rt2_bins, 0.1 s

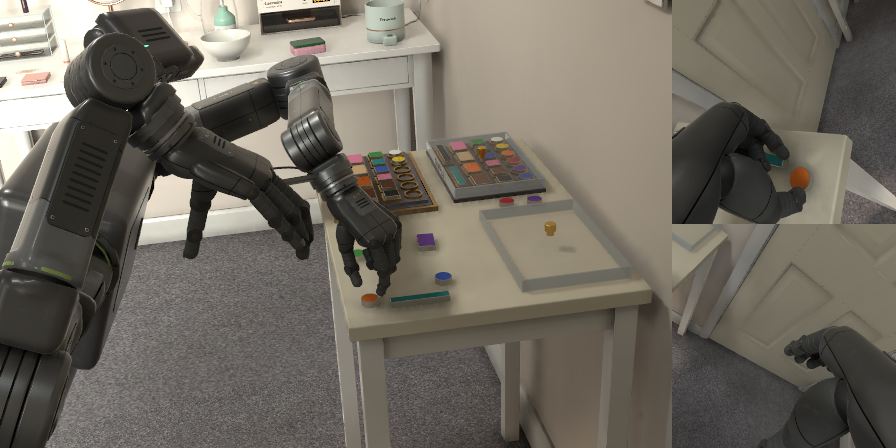R 368 -329 263, 0 0 -100, 100 0 0, 96, tips 15 -12 123, 21 106 124, 4 106 125, -13 107 122, -28 104 102. L 500 -40 36, 1 -1 -100, -70 71 -2, 18, tips 15 -24 124, 15 -70 125, 6 -43 74, -10 -40 66, -22 -39 60. Base. Camera 478 -1168 684, -1 90 -44, 100 -2 -8

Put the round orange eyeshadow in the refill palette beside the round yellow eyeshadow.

0 128 128 128 128 128 128 0 128 128 128 128 128 128 128 128 128 128 128 128 128 128 128 128 128 128 128 128 128 209 128 128 128 128 128 128 128 128 128 128 128 128 128 128 128 128 128 128
